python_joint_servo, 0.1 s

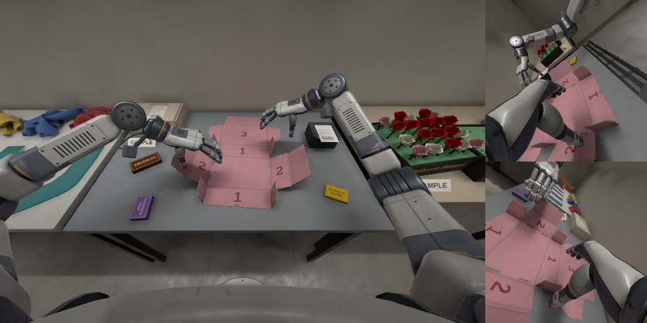R joints 58 29 -35 76 87 -82 -48, 629 -131 155, 5 20 -98, 21 96 20, 96, tips 16 -12 123, 21 105 124, 4 106 125, -13 107 122, -28 105 102. L joints 65 58 -65 111 111 -60 -43, 467 132 155, 1 -21 -98, -6 98 -21, 96, tips 15 12 123, 21 -105 124, 4 -106 125, -12 -107 122, -28 -104 102. Torso joints 635. Base. Head 0 50. Camera 127 0 562, 65 0 -76, 0 -100 0
right.servo_j([1.005, 0.506, -0.618, 1.324, 1.527, -1.428, -0.839])
right.gripper.move(0.096)
right.move_thumb(0.016, -0.012, 0.123)
right.move_index(0.021, 0.105, 0.124)
right.move_middle(0.004, 0.106, 0.125)
right.move_ring(-0.013, 0.107, 0.122)
right.move_little(-0.028, 0.105, 0.102)
left.servo_j([1.143, 1.012, -1.131, 1.938, 1.939, -1.043, -0.756])
left.gripper.move(0.096)
left.move_thumb(0.015, 0.012, 0.123)
left.move_index(0.021, -0.105, 0.124)
left.move_middle(0.004, -0.106, 0.125)
left.move_ring(-0.012, -0.107, 0.122)
left.move_little(-0.028, -0.104, 0.102)
torso.move(0.635)
base.move(0.000, 0.000, 0.000)
head.move(0.001, 0.869)

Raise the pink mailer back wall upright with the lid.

right.servo_j([1.038, 0.476, -0.637, 1.241, 1.538, -1.471, -0.883])
right.gripper.move(0.078)
right.move_thumb(0.015, 0.004, 0.124)
right.move_index(0.021, 0.094, 0.125)
right.move_middle(0.004, 0.094, 0.125)
right.move_ring(-0.013, 0.095, 0.122)
right.move_little(-0.028, 0.096, 0.107)
left.servo_j([1.185, 0.935, -1.173, 1.909, 1.846, -1.064, -0.659])
left.gripper.move(0.086)
left.move_thumb(0.015, 0.002, 0.124)
left.move_index(0.021, -0.096, 0.125)
left.move_middle(0.004, -0.100, 0.125)
left.move_ring(-0.012, -0.102, 0.122)
left.move_little(-0.028, -0.101, 0.104)
head.move(-0.002, 0.869)
